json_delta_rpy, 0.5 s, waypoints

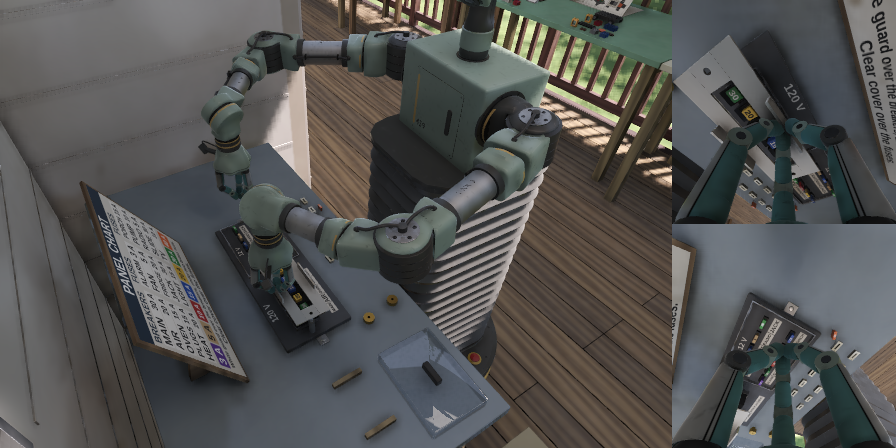R 530 -239 129, 0 0 -100, -100 -7 0, 0, tips 0 -8 147, 6 3 146, -7 3 146. L 555 78 103, 0 0 -100, 100 7 0, 0, tips 0 10 146, 5 -4 146, -5 -4 146. Base. Camera 726 704 901, -33 -64 -69, -89 46 -1

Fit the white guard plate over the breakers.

{"right": {"position": {"x": -0.2, "y": 0.2, "z": 0.1}, "rotation": {"roll": -0.2, "pitch": -0.1, "yaw": 0.5}, "thumb": {"thumb_x": 0.0, "thumb_y": 2.8, "thumb_z": -2.1}, "index": {"index_x": -3.8, "index_y": -1.2, "index_z": -2.3}, "middle": {"middle_x": 3.5, "middle_y": -2.5, "middle_z": -2.0}}, "left": {"position": {"x": 0.2, "y": -2.0, "z": -0.7}, "rotation": {"roll": -0.2, "pitch": -0.2, "yaw": 0.0}, "grip": 0.13, "thumb": {"thumb_x": 0.0, "thumb_y": -20.6, "thumb_z": -12.1}, "index": {"index_x": -23.6, "index_y": 14.5, "index_z": -19.9}, "middle": {"middle_x": 22.9, "middle_y": 14.4, "middle_z": -19.9}}, "base": {"forward": 0.1, "left": 0.3, "turn_left": 0.0}}
